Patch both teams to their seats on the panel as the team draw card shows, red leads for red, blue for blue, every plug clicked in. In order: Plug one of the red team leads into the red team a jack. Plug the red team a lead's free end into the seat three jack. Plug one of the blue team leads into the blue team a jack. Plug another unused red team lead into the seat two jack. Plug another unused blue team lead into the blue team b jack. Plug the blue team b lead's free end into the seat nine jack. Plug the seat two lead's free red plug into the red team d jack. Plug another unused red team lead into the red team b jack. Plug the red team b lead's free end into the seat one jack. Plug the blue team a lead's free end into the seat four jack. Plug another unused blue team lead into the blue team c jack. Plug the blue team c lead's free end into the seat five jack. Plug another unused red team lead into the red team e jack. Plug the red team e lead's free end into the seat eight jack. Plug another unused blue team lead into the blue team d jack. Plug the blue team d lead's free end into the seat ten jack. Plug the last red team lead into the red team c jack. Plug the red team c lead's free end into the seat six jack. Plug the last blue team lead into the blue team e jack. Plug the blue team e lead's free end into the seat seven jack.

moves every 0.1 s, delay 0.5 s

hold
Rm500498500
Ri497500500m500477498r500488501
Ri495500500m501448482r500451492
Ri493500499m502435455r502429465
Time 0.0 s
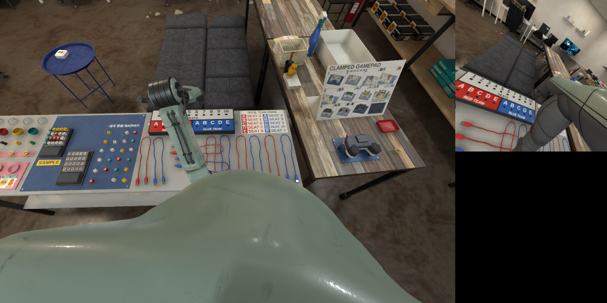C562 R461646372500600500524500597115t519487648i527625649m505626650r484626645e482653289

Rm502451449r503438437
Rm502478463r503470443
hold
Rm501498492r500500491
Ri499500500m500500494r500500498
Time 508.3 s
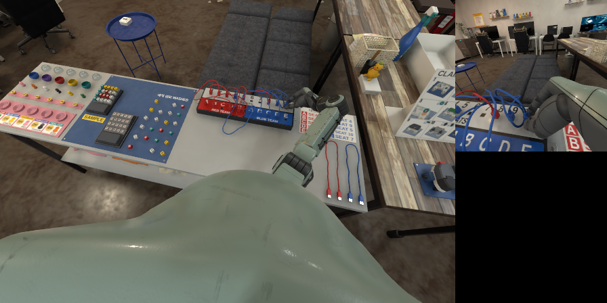C562 R576676411439577521535503594000t516540649i522565650m508554576r487552568e549633303

R499505500t504521493i503480491
R499503500t499500500i500499500
R499502500500499499500t500499500i500501500
R500501500500498498500
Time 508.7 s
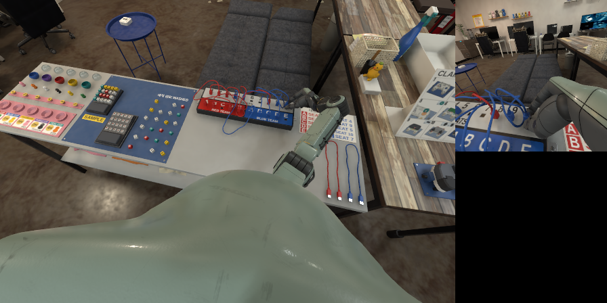C562 R576676411438576521535503594000t517541648i522565650m508554576r487552568e549632304

R499500501501496497500t500499500i500500499
R498498501501495496500
R498493500500494496500t500496499i500504499m500500501
R498488500501494496500t502494499i500509499m500500502r500498505
R498485500501496497500t502496500i499510499m500497506r500497508
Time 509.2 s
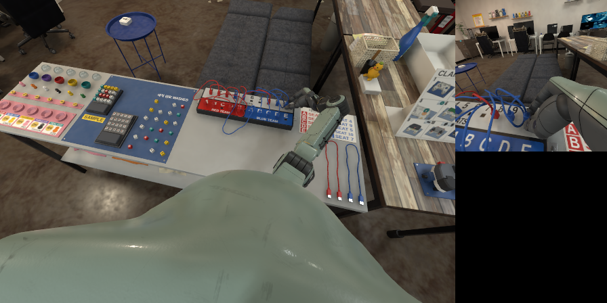C562 R576676410439576520534503594002t516539649i522567651m508554576r487552568e549632303

R499486500t502500500i499506500m500496507r500497508
R500491500500499500500t501503501i499501501m500499508r500499506
Ri500498501m500501506r500500504
Rr500500503
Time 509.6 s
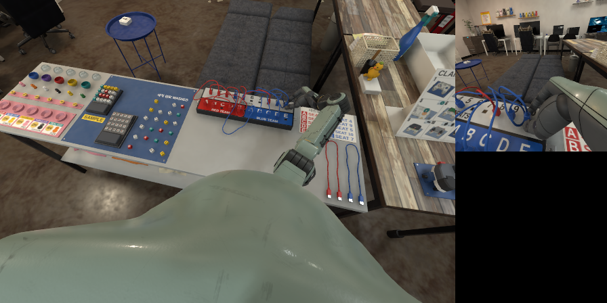C562 R575675410441579516528501596005t516538649i522569650m508554577r487552568e549631305

Rt501501500m500500503
Rt501502500i500498500m500500502
Rt500506500i500494500r500500501
R499500500t500505500
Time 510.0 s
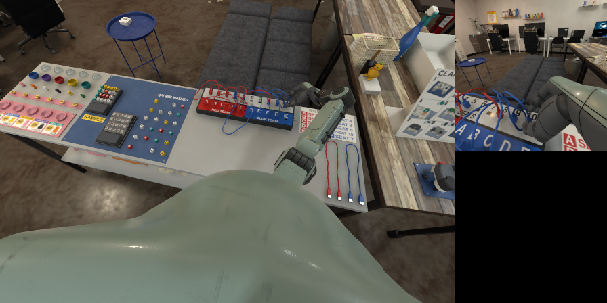C562 R575670410443581514524500597010t519535648i521578650m508551584r487549576e550630305

Rt500505500i501494500
Rt501505498i501494498
Rt502517495i503483494m500500498r500500497
Rt503527489i505474488m500500496r500500496
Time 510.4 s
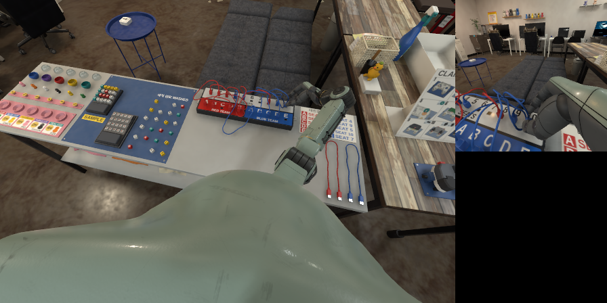C562 R575670410443581514524500597007t519537649i521575650m508552589r487549579e550630305

Rt503528489i505474488
R500500500t503528488i505473487m500500496r500500497
R500502500t503526489i505475489m500500496r500500497
R500504500t502523490i504478490m500500496r500500497
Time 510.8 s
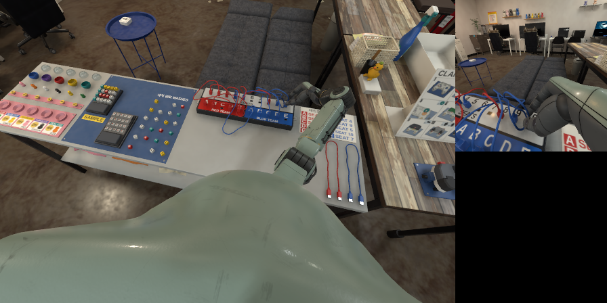C562 R575670410443581514524500597000t520544648i522567650m508552589r487549580e550630305

R500507499t502520492i503480492m500500496r500500497
R500509499t502517494i503484494m500500496r500501497
R500511499t501514495i502487495r500501497
R500514500t501512496i502489496m500500497r500501497
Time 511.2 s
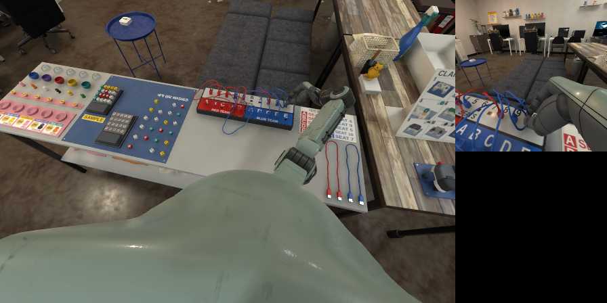C562 R575670410442581514524500597000t520546648i523565649m508553584r487549575e550630305

R500516500t500510497i501491497m500501497r500501497
R499514499i501492497
Rt500513496i502489496r500501498
Rt500514496i502488496r500501499
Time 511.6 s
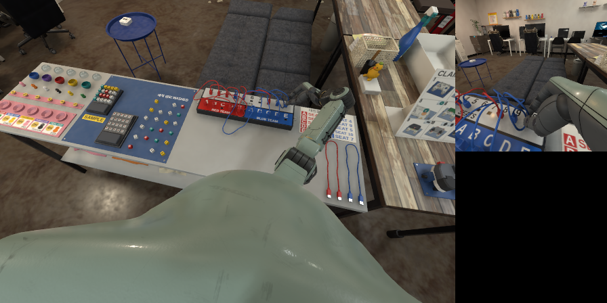C562 R575670411442580515524499597000t520545648i522565649m508553579r487549571e550630306

Rt499515495i502486495
Rt499516495
Rt499515495
Rt499513496i502487495
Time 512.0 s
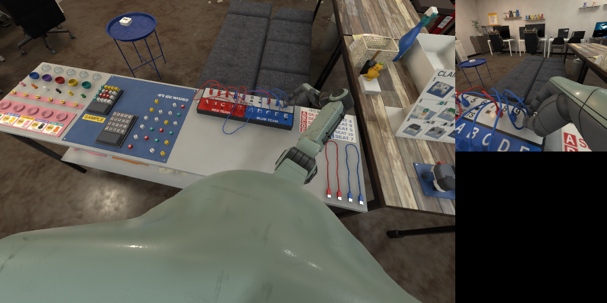C562 R575672411442580515524499597000t522545648i522566650m508554576r487550568e551630306

Rt498512496i501488496
R499508500t498505498i500496498m500500502r500499503
R499505500t497490500i498511500m500500505r500497507
R500503500t497480500i498521500m500497510r500499509
R500499500t497479500i497523500m500499511r500500508
R500495500t499485500i498516500r500500506
R500495500t500495500i499506500r500499504
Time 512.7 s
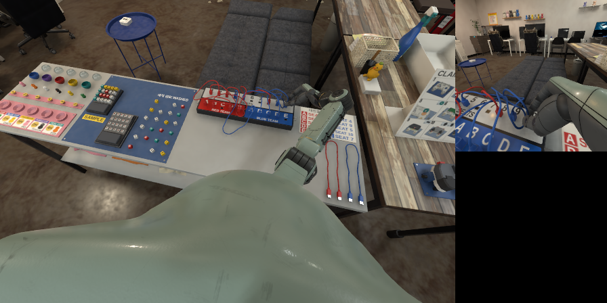C562 R575672411442580515524499597000t523545648i523566650m508554576r487551567e550630306

R500497500i500500501m499500502
R499498501i500499500
R497498501
R495498501
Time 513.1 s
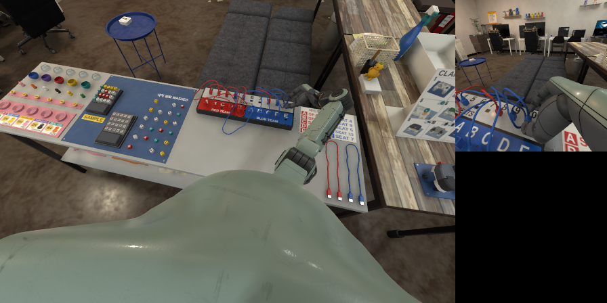C562 R575672410442581514524500597020t520529648i520584650m508551585r487550576e550630305

R491500501
R487502503
R484505504
R483508504
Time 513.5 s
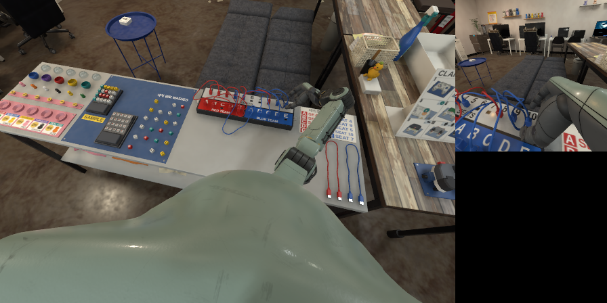C562 R575671410443581514524500597028t519523648i519589650m508552589r487549580e550630305

R486509503
R489509502
R492508501m500501501
R495507501
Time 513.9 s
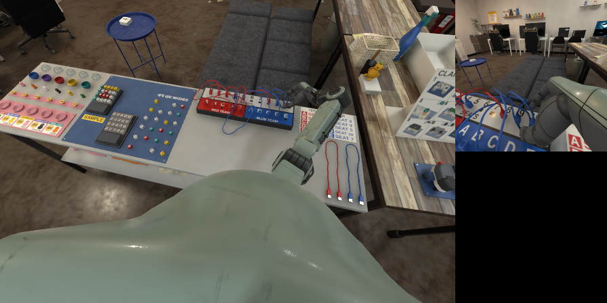C562 R571671411443581514524500597028t519524648i520589650m508552590r487549580e547632305

Rm500501503
hold
R497504500m500501505
hold
